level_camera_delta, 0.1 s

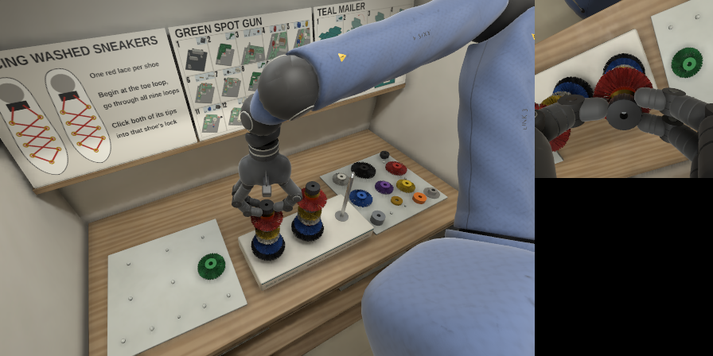R -13 501 422, 1 100 0, -100 1 0, 27, tips 0 -27 158, 15 20 159, -15 25 160. Base. Camera 1542, -2 68 73, 100 2 0

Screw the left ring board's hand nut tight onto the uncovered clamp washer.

R499500502500517500485t500508497i500496498m500491497 B500500500
